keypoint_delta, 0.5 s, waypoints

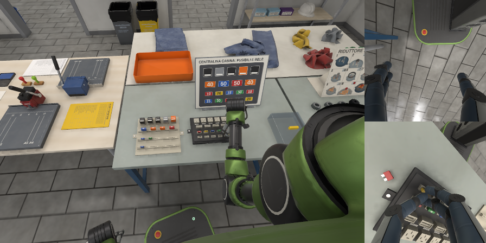R 248 807 466, -15 97 -21, -67 -26 -70, 0, tips 0 -3 142, 12 8 146, -12 0 143. L -272 936 -68, -3 100 3, 24 4 -97, 126, tips 0 75 145, 12 -74 147, -12 -74 147. Base. Head -21 56. Camera 1656, 0 83 56, 100 0 0

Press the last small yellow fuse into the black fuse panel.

R500501499500499499500499499t500518490i500475486m500487492 L500500501501499500501500500 E500500
